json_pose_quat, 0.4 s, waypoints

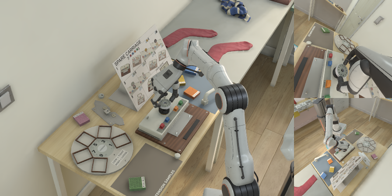R 417 -434 104, 2 1 -100, 72 69 2, 33, tips 21 29 163, 22 104 163, 9 64 89, -14 61 79, -31 59 72. Base. Camera 277 847 1391, 12 -71 -70, -98 -19 1
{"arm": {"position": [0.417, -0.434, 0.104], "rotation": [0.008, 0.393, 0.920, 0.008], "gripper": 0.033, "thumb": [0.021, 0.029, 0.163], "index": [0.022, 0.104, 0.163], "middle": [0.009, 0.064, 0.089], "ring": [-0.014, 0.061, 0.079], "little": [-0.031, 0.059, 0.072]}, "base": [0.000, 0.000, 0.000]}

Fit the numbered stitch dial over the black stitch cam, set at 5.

{"arm": {"position": [0.418, -0.432, 0.101], "rotation": [0.005, 0.397, 0.918, 0.014], "gripper": 0.018, "thumb": [0.022, 0.040, 0.161], "index": [0.023, 0.093, 0.160], "ring": [-0.015, 0.061, 0.080], "little": [-0.030, 0.059, 0.073]}}
